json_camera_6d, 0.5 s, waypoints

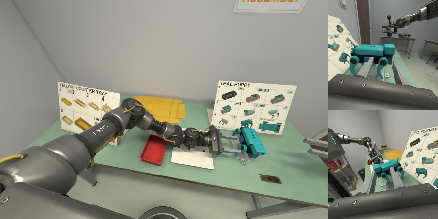R 568 142 446, -91 -21 36, 41 -62 67, 38. L 333 163 539, 99 14 -7, -16 79 -59, 53. Base. Camera 606, 0 -73 -68
{"right": {"position": [0.568, 0.142, 0.446], "rotation": [-0.086, -0.756, -0.648, 0.409, -0.620, 0.670], "gripper": 0.038}, "left": {"position": [0.333, 0.163, 0.539], "rotation": [0.026, -0.593, -0.805, -0.155, 0.793, -0.589], "gripper": 0.053}, "base": [0.000, 0.000, 0.000]}

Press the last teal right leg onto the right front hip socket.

{"right": {"position": [0.568, 0.142, 0.446], "rotation": [-0.086, -0.756, -0.649, 0.409, -0.620, 0.669], "gripper": 0.038}, "left": {"position": [0.286, 0.117, 0.505], "rotation": [0.211, -0.574, -0.791, -0.172, 0.775, -0.608], "gripper": 0.059}, "base": [0.000, 0.000, 0.000]}
